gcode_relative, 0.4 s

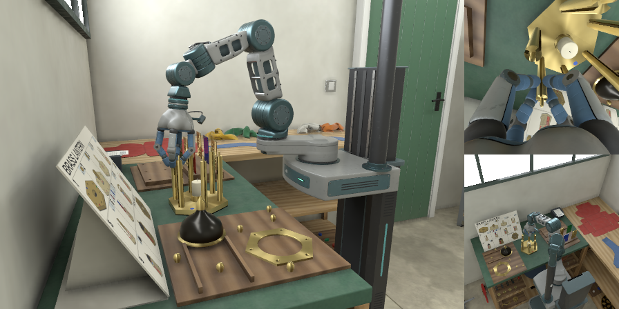R 581 39 138, 14 8 -99, 29 95 12, 11, tips 0 -16 156, 16 0 157, 0 14 156, -14 0 157. Base. Camera 693 1013 394, -28 -93 -24, -96 30 -1

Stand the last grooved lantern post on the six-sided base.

G91 G1 X-0.8 Y-0.9 Z-0.7 A0.0 B0.0 C0.0 S17.7
M100 (thumb) 0.0 -24.5 12.3
M100 (index) 37.8 0.0 25.1
M100 (middle) 0.0 36.3 24.1
M100 (ring) -37.7 0.0 25.6
